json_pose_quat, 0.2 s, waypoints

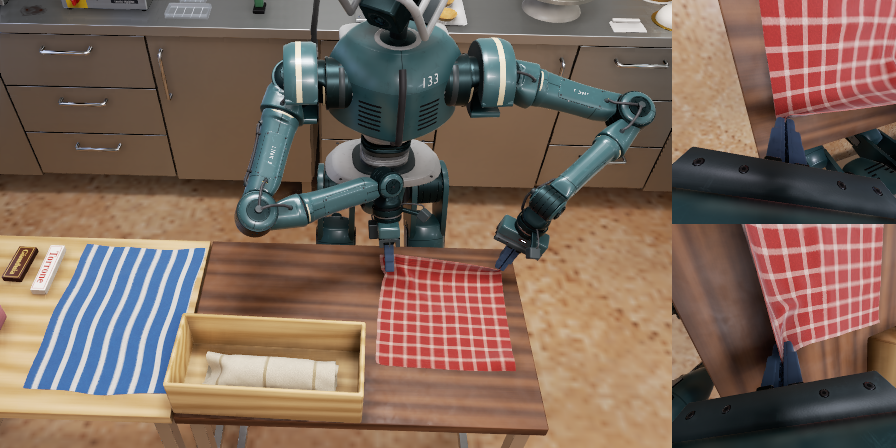R 295 -18 42, 38 5 -92, 92 -7 38, 2. L 303 249 43, -1 -28 -96, -41 -87 26, 1. Base. Camera 1245 -200 1171, -69 4 -72, 5 100 1
{"right": {"position": [0.295, -0.018, 0.042], "rotation": [0.114, 0.714, 0.672, 0.161], "gripper": 0.002}, "left": {"position": [0.303, 0.249, 0.043], "rotation": [0.140, 0.968, -0.209, 0.023], "gripper": 0.001}, "base": [0.000, 0.000, 0.000]}

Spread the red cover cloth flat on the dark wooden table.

{"right": {"position": [0.270, -0.016, 0.027], "rotation": [0.109, 0.715, 0.673, 0.153], "gripper": 0.022}, "left": {"position": [0.275, 0.252, 0.024], "rotation": [0.139, 0.968, -0.209, 0.022], "gripper": 0.022}, "base": [0.000, 0.000, 0.001]}
